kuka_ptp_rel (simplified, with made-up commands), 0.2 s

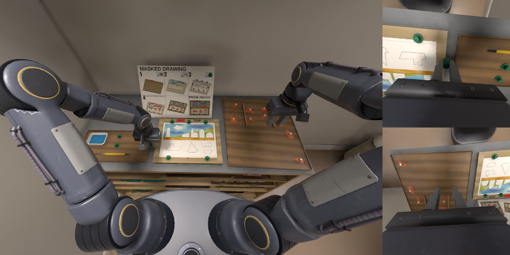R joints -18 11 -32 103 -15 63 -7, 401 -328 272, 0 0 -100, 0 100 0, 30. L joints 6 37 7 117 -47 35 40, 403 197 86, 1 0 -100, 2 100 0, 14. Torso joints 567. Base. Head 0 56. Camera 44 0 769, 56 0 -83, 0 -100 0

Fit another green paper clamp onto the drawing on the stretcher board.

L: PTP_REL {A1 -7.61, A2 2.19, A3 -0.66, A4 1.26, A5 -0.49, A6 -0.86, A7 8.34}
L: GRIP(0.0)
